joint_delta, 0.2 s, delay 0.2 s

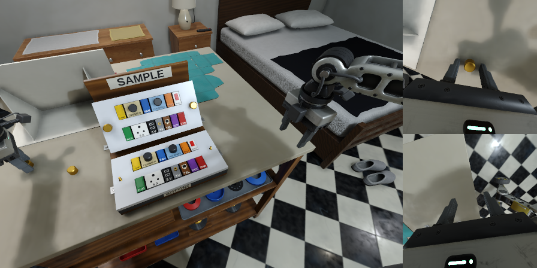R joints 75 66 -83 105 -98 85 114, 420 -320 118, 0 0 -100, -96 -26 0, 62. L joints 73 53 -97 46 97 -68 -62, 503 500 17, 1 0 -100, -82 -57 -1, 45. Torso joints 435. Base. Head -8 48. Camera 118 -11 506, 66 -9 -75, -14 -99 0

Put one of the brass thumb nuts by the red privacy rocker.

L500499500499500500500460 B500500500
